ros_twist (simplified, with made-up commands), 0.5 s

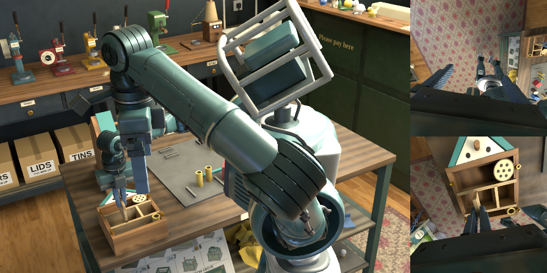R 461 -233 133, 0 0 -100, -92 -38 0, 7. L 327 228 535, 0 0 -100, 0 -100 0, 110. Base. Camera 257 877 935, -5 -88 -48, -100 9 -5

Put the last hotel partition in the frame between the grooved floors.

right_twist: {linear: {x: 0.001, y: 0.001, z: -0.020}, angular: {x: 0.00, y: 0.00, z: 0.00}}
right_gripper: {position: 0.000}
left_twist: {linear: {x: 0.000, y: 0.000, z: 0.000}, angular: {x: 0.00, y: 0.00, z: 0.00}}
left_gripper: {position: 0.110}
cmd_vel: {linear: {x: 0.000, y: 0.000}, angular: {z: 0.000}}
